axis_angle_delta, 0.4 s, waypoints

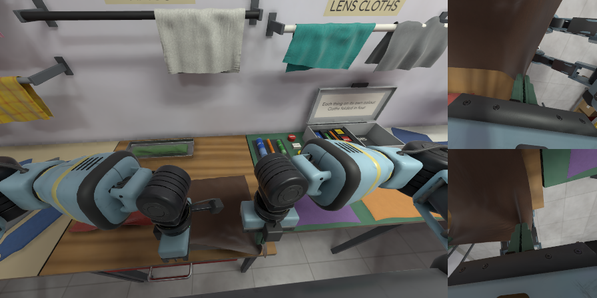R 296 -108 885, -19 4 -98, -3 -100 -4, 2. L 295 80 876, -18 0 -98, -98 0 18, 2. Base. Head -5 45. Camera 194 -7 1314, 70 -6 -71, -9 -100 0

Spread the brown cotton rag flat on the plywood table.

right position: 2.5 0.6 -2.0; rotation: -0.27 0.96 0.03 10.4; gripper: 0.0
left position: 2.2 0.6 -1.5; rotation: 0.11 0.99 -0.01 2.9; gripper: 0.0
